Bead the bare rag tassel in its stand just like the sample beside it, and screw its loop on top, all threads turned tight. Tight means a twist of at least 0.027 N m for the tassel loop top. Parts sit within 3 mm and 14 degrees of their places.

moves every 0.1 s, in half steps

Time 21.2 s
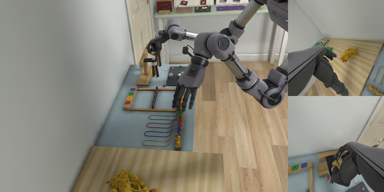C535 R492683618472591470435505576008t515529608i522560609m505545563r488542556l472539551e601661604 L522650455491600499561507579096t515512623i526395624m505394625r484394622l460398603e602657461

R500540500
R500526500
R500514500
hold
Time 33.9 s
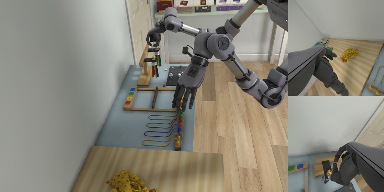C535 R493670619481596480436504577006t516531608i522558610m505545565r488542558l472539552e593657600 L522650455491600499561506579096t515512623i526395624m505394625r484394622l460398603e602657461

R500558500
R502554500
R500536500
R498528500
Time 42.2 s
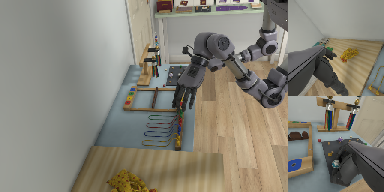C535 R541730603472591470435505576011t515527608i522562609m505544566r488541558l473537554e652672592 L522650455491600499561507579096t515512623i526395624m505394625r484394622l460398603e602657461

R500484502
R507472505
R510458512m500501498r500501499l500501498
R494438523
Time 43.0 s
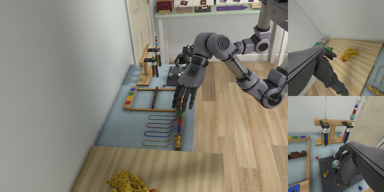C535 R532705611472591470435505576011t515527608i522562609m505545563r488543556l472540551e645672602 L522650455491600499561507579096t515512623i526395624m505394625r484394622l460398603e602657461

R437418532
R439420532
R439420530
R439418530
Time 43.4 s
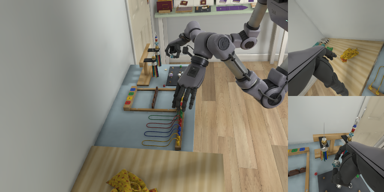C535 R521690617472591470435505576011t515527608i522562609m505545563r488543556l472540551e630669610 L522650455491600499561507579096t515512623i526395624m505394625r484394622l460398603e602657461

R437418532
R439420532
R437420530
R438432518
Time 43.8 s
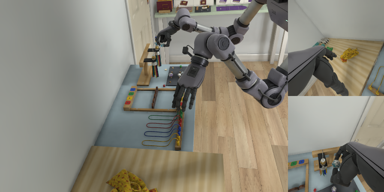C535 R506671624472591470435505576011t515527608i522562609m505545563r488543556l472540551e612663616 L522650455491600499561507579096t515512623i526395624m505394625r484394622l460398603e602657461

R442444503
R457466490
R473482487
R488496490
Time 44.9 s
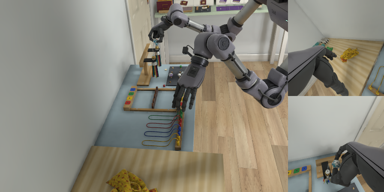C535 R497665622472591470435505576011t515527608i522562609m505545563r488543556l472540551e600659611 L522650455491600499561506579096t515512623i526395624m505394625r484394622l460398603e602657461

R486500489
R481500483
R480500481
R486500489
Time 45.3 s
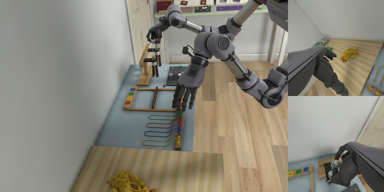C535 R494665620472591470435505576011t515527608i522562609m505545563r488543556l472540551e596658607 L522650455491600499561507579096t515512623i526395624m505394625r484394622l460398603e602657461

R490502492
hold
R498504500
R500508500
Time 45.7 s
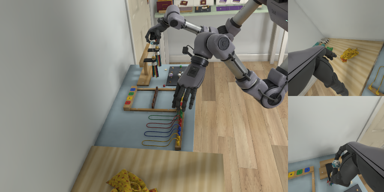C535 R493665618472591470435505576011t515527608i522562609m505545563r488543556l472540551e595658606 L522650455491600499561507579096t515512623i526395624m505394625r484394622l460398603e602657461

R500512500
R500518500
R500528500
R502546500
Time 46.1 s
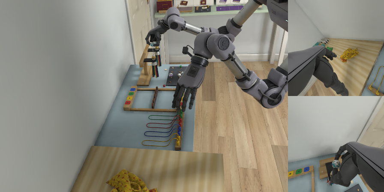C535 R493669618472591470435505576011t515527608i522562609m505545563r488543556l472540551e597659605 L522650455491600499561506579096t515512623i526395624m505394625r484394622l460398603e602657461

R502560500
R500550500
R500530500
R500520500
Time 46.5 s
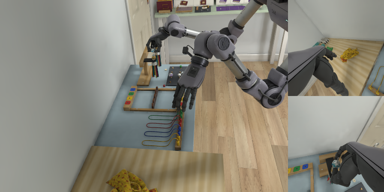C535 R493679618472591470435505576011t515528608i522562609m505545563r488543556l472540551e600661604 L522650455491600499561507579096t515512623i526395624m505394625r484394622l460398603e602657461

R500522500
R500516500t502507497i499494498
R500510502
hold
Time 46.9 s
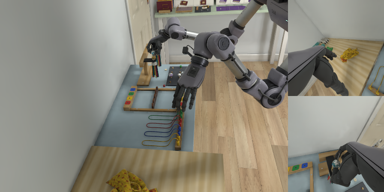C535 R493682618472591470435505576011t515528607i522563610m505545563r488543556l472540551e601661604 L522650455491600499561507579096t515512623i526395624m505394625r484394622l460398603e602657461

R500502500
hold
hold
hold
hold
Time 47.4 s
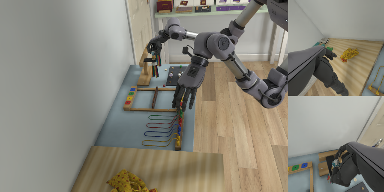C535 R493683618472591470435505576011t515528607i522563610m505545563r488543556l472540551e601661604 L522650455491600499561507579096t515512623i526395624m505394625r484394622l460398603e602657461

Rt501504499i499495498
Rt501501500i500498500
Rt500499500i500501500
hold
Ri500501499
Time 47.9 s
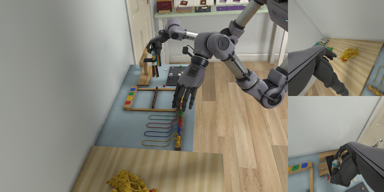C535 R493683618472591470435505576013t515527607i522564610m505545563r488543556l472540551e601661604 L522650455491600499561507579096t515512623i526395624m505394625r484394622l460398603e602657461

Rt500499500
Rt500496500i500503499
Rt500494501i500504500
Rt500497500i500504500m500500502r500499501l500499501
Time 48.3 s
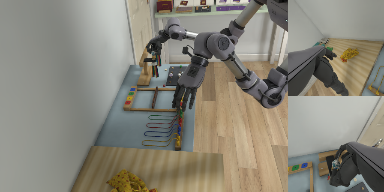C535 R493683618472591470435505576019t515522608i523568610m505545563r488543556l472540551e601661604 L522650455491600499561507579096t515512623i526395624m505394625r484394622l460398603e602657461

Rt500500501m500499506r500499505l500499504
Rt500502500m500500506r500499505l501498505
Rm500500506r500499505l500498505
Rt500501500m500500505r500499505l500499504
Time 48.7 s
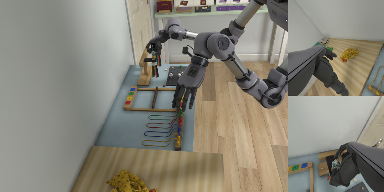C535 R493683618472591470435505576018t515524608i523569610m505544570r488542562l473537557e601661604 L522650455491600499561507579096t515512623i526395624m505394625r484394622l460398603e602657461

Rm500499504r500499504l500500503
Rr500499503
R502500502t500501500i500498500m500500502r500499502
R510496508t501500500i500499500m500500501
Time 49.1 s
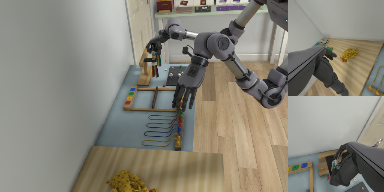C535 R493683618472591470435505576017t515524608i523569610m505543574r489540566l473538559e601661604 L522650455491600499561507579096t515512623i526395624m505394625r484394622l460398603e602657461

R524494518t501503500i500497499m500500499r500500499l500500499
R541498525504494497500t500501500i500498500m500500501r500500501l500500501
R557510522507486495500t499500500i500499500m500500501r500500501
R564540502514470489500t500502499i500497499m500500499r500500499l500500499
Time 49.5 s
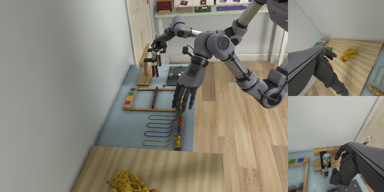C535 R503684623476593472430504571015t515525608i523566610m505543575r489540567l473538560e608663611 L522650455491600499561506579096t515512623i526395624m505394625r484394622l460398603e602657461

R561570480520458486500t500501500i500499500m500500499r500500499l500500499
R561586466526452485500i500499500
R560588464528450487500t500503499i500497499m500500499r500500499
R561586466529452490500t500500501i500499500m500500501r500500501l500500501
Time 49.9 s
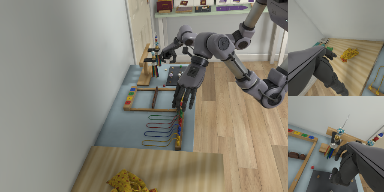C535 R515699617492598483412501547012t516527608i522564609m505543573r489540565l473538559e620668609 L522650455491600499561506579096t515512623i526395624m505394625r484394622l460398603e602657461

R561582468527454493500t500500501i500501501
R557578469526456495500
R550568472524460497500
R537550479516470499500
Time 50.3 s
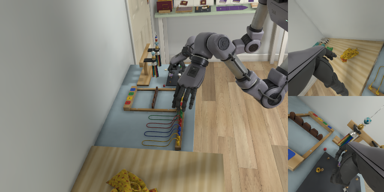C535 R528717611499600503401499514012t516527609i523565610m505543574r489540566l473538560e633671602 L522650455491600499561506579096t515512623i526395624m505394625r484394622l460398603e602657461

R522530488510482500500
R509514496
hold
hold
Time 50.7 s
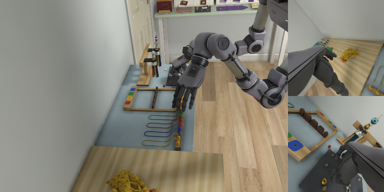C535 R530720610498600506400498508012t516527609i523565610m505543574r489540566l473538560e636672601 L522650455491600499561506579096t515512623i526395624m505394625r484394622l460398603e602657461

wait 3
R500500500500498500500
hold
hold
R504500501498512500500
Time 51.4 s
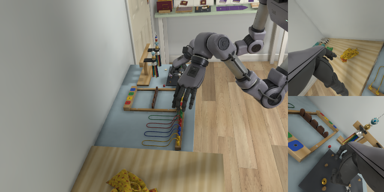C535 R530720610498600505400498507012t516527609i523565610m505543574r489540566l473538560e636672601 L522650455491600499561506579096t515512623i526395624m505394625r484394622l460398603e602657461

R508500500494526499500
R514500499490542500500
R516500501488552502500
R521500502486556503500
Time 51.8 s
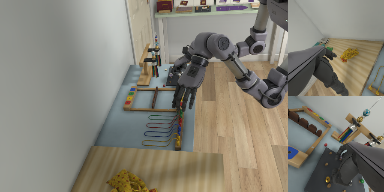C535 R533720610498600499406499535012t516527609i523565610m505543574r489540566l473538560e638673597 L522650455491600499561507579096t515512623i526395624m505394625r484394622l460398603e602657461

R525500501487558505500
R525500501487558507500
R522502500487558509500
R523500502489558508500
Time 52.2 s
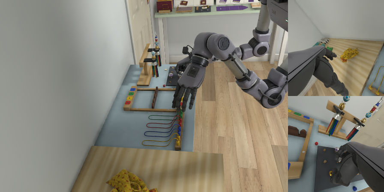C535 R537720610492599491429500570012t516527609i523565610m505543574r489540566l473538560e641673592 L522650455491600499561506579096t515512623i526395624m505394625r484394622l460398603e602657461

R523500502489558508500
R524500499490558510500
R524502499492556512500
R524502497494558513500
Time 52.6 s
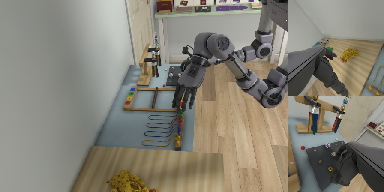C535 R542720610480597490464502593012t516527609i523565610m505543574r489540566l473538560e643673586 L522650455491600499561507579096t515512623i526395624m505394625r484394622l460398603e602657461

R522500498496556513500
R516500497496546511500
R512500500497534507500
R506500501499518504500
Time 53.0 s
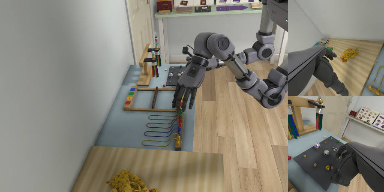C535 R546720610470595496497504600012t516527609i523565610m505543574r489540566l473538560e642673581 L522650455491600499561507579096t515512623i526395624m505394625r484394622l460398603e602657461

hold
hold
hold
hold
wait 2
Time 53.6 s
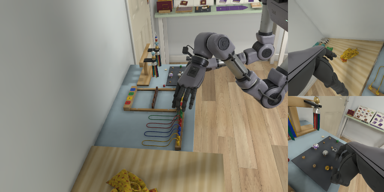C535 R546720610469595496499504600012t516527609i523565610m505543574r489540566l473538560e642673580 L522650455491600499561506579096t515512623i526395624m505394625r484394622l460398603e602657461

R494508499
R487518498
R480530500
R475536499
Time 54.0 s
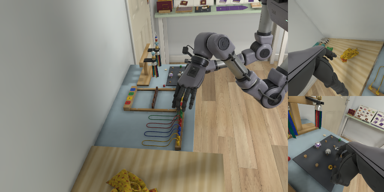C535 R543723610469595496499504600012t516527609i523565610m505543574r489540566l473538560e640673581 L522650455491600499561507579096t515512623i526395624m505394625r484394622l460398603e602657461

R480534500
R490528500
R496522501
R498518500
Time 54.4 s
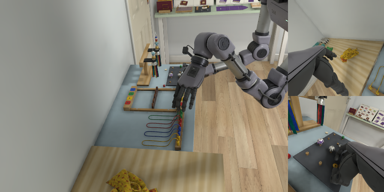C535 R540730610469595496499503600012t516527609i523565610m505543574r489540566l473538560e636673581 L522650455491600499561507579096t515512623i526395624m505394625r484394622l460398603e602657461

R500512498
hold
hold
R502504500
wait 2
Rt500503500i500496500
Rt500505500i500495500
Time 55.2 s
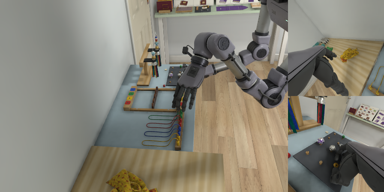C535 R540731610469595496499504600011t516528608i522564610m505543574r489540566l473538560e636673582 L522650455491600499561507579096t515512623i526395624m505394625r484394622l460398603e602657461

Ri500495500
R502504500i500495500
Ri500495500
Rt499502501i499495500
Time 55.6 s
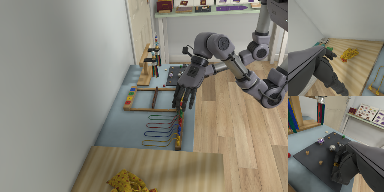C535 R540731610469595496499504600004t516532608i522558610m505543574r489540566l473538560e636673582 L522650455491600499561507579096t515512623i526395624m505394625r484394622l460398603e602657461

Rt500498501i500499500
Rt500502499i500498498m500500499r500500499l500500499
Ri500497497m500500497r500500497l500500498
Rt500504499i500496498l500500497
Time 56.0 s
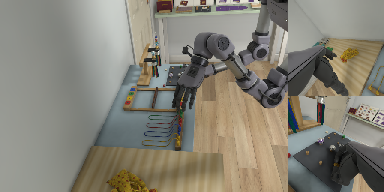C535 R540731610469595496499504600003t516532607i522556609m505543573r489540565l473538559e636673582 L522650455491600499561507579096t515512623i526395624m505394625r484394622l460398603e602657461

Rm500500497r500500497
Rm500500497r500501497l500500498
Rl500501498
Rm500500498
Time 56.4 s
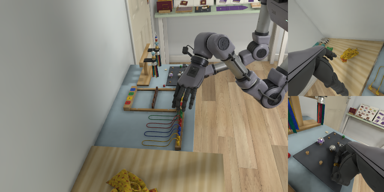C535 R540731610469595496499503600003t516532608i522556609m505544569r488541561l473538555e636673582 L522650455491600499561507579096t515512623i526395624m505394625r484394622l460398603e602657461

hold
R502500500
R502494500
R506480499
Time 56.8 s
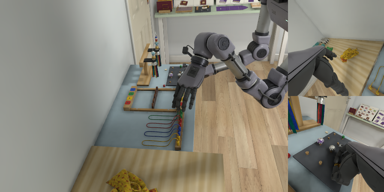C535 R540730610469595496499504600001t516533608i522555609m505544568r488541561l473539555e636673582 L522650455491600499561506579096t515512623i526395624m505394625r484394622l460398603e602657461

R512464498t501505498i500496498m500500499r500500499
R507448505500494500500t501506498i500495498m500501498r500500498l500500499
R488430512500486500500t501507498m500500497r500501497l500501498
R465418521500478500500t501507497i499494497m500500497
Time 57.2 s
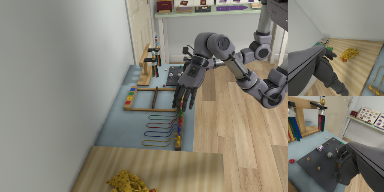C535 R540718611469595494492504600000t515534608i522555609m505544566r488542558l472539553e639673582 L522650455491600499561506579096t515512623i526395624m505394625r484394622l460398603e602657461

R446416525500472500500i499493497m500500497r500501498l500501498
R438418526500470500500t502507497m500501498r500501498l500501498
R436416527500470500500
R437418524500470500500
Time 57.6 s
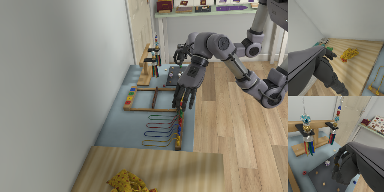C535 R527700617471595487471504596000t515534608i522554610m505545563r488543556l472540551e630672591 L522650455491600499561507579096t515512623i526395624m505394625r484394622l460398603e602657461

R435418525500470500500
R436418527500470500500
R436416527500470500500
R438418526500472500500
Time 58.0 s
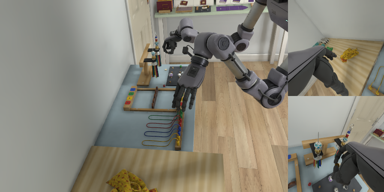C535 R514683622475595481451504587000t515534608i522554610m505545563r488543556l472540551e616668602 L522650455491600499561507579096t515512623i526395624m505394625r484394622l460398603e602657461

R437418524500472500500
R438426518500474500500
R438436506500478500500
R450458493500486500500t502509497i499492496m500500499
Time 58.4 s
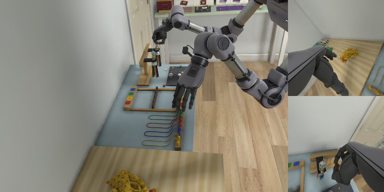C535 R502669624479595478437504578000t515534608i522554610m505545563r488543556l472540551e601660609 L522650455491600499561507579096t515512623i526395624m505394625r484394622l460398603e602657461

R465476486
R481490487
R495498493
Rt503509496i499491495
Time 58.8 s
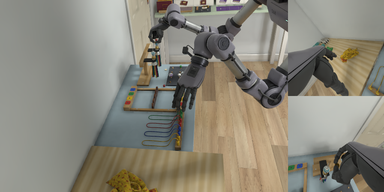C535 R497666622479595477435504576000t514535609i521554611m505545562r488543556l472540551e595658606 L522650455491600499561507579096t515512623i526395624m505394625r484394622l460398603e602657461

hold
hold
hold
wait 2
R492500491
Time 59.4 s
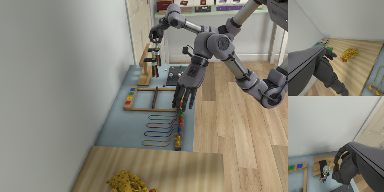C535 R497666622479595477435504576000t514535609i521554611m505545562r488543556l472540551e596658606 L522650455491600499561507579096t515512623i526395624m505394625r484394622l460398603e602657461

R483498485
R478498480
R480498481
R485498485
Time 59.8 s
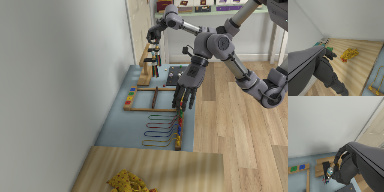C535 R493666619479595477435504576000t514535609i521554611m505545562r488543556l472540551e592657602 L522650455491600499561507579096t515512623i526395624m505394625r484394622l460398603e602657461

R490500490
R495504497
R500506500
R500508500
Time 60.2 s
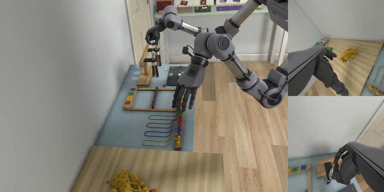C535 R492666617479595477435504576000t514535609i521554611m505545562r488543556l472540551e591656600 L522650455491600499561507579096t515512623i526395624m505394625r484394622l460398603e602657461

R500510500
R500518500
R502526500
R502530500
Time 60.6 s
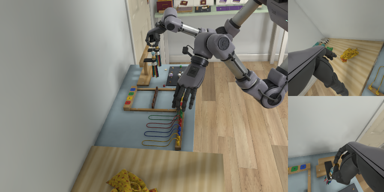C535 R492670617479595477435504576000t514535609i521554611m505545562r488543556l472540551e593657600 L522650455491600499561506579096t515512623i526395624m505394625r484394622l460398603e602657461

R500530500
R498526500
R500522500
R500518500
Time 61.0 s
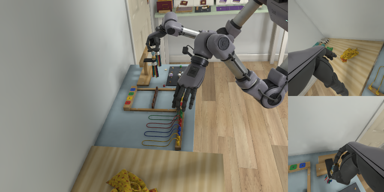C535 R492675617479595477435504576000t514535609i521554611m505545562r488543556l472540551e594658600 L522650455491600499561507579096t515512623i526395624m505394625r484394622l460398603e602657461

R500512500
R500506500
hold
hold
